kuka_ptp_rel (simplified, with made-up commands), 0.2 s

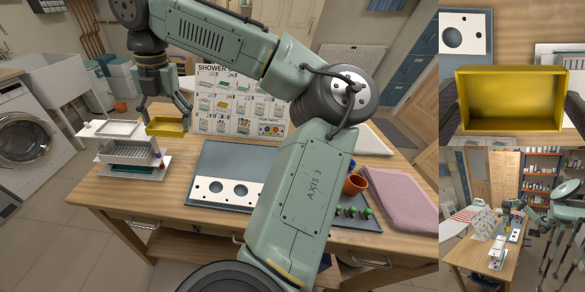R joints 30 118 -65 100 124 -106 -100, 592 202 230, -1 0 -100, -2 100 0, 99. Torso joints 608. Base. Head 8 42. Camera 238 12 493, 73 10 -67, 14 -99 0

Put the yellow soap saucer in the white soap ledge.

PTP_REL {A1 -8.73, A2 1.39, A3 -2.25, A4 -7.35, A5 -1.45, A6 -1.85, A7 0.81}
GRIP(89.3)
